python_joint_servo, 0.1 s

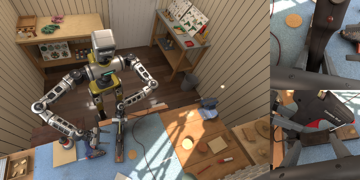R joints 83 67 -101 101 -38 30 -71, 496 -184 1014, 37 78 -50, 90 -43 0, 66. L joints 84 11 -95 99 43 -67 73, 494 -92 1009, 60 -31 -74, -45 -89 0, 28. Torso joints 471. Base. Camera 776 -222 2030, -45 34 -83, 49 87 9
right.servo_j([1.450, 1.171, -1.770, 1.763, -0.660, 0.524, -1.234])
right.gripper.move(0.066)
left.servo_j([1.465, 0.188, -1.663, 1.734, 0.746, -1.175, 1.266])
left.gripper.move(0.028)
torso.move(0.471)
base.move(0.000, 0.000, 0.000)

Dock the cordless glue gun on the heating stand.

right.servo_j([1.450, 1.171, -1.770, 1.764, -0.661, 0.523, -1.233])
left.servo_j([1.441, 0.191, -1.678, 1.731, 0.708, -1.156, 1.271])
left.gripper.move(0.000)
